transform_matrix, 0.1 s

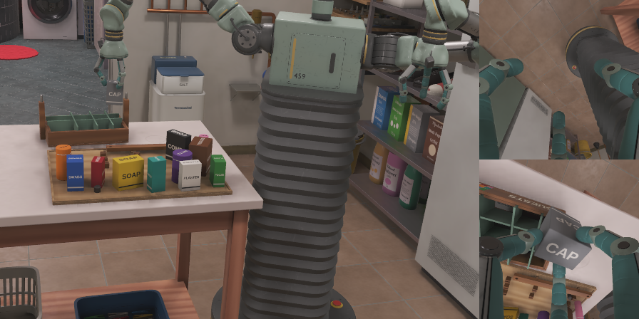R -38 -679 1043, 0 1 -100, -31 95 0, 46, tips 0 -30 146, 27 16 148, -27 16 148. L 367 285 1215, 0 0 -100, 34 -94 0, 92, tips 0 53 146, 47 -27 147, -46 -27 147. Base. Camera 2045 -20 1648, -93 -9 -37, -13 99 8
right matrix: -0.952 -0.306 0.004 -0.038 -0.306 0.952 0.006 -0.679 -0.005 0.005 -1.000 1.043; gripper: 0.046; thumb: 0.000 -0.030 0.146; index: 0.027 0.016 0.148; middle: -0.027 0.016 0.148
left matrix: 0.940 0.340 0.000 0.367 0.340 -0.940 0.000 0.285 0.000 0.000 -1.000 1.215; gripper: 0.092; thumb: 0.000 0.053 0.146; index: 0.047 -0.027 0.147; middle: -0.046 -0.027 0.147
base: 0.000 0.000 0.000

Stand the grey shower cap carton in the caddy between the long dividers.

right matrix: -0.918 -0.396 0.007 0.010 -0.396 0.918 0.001 -0.721 -0.007 -0.002 -1.000 1.048; gripper: 0.031; thumb: 0.000 -0.026 0.144; index: 0.023 0.013 0.147; middle: -0.021 0.012 0.147
left matrix: 0.940 0.340 0.000 0.368 0.340 -0.940 0.001 0.285 0.000 -0.001 -1.000 1.214; middle: -0.047 -0.027 0.147
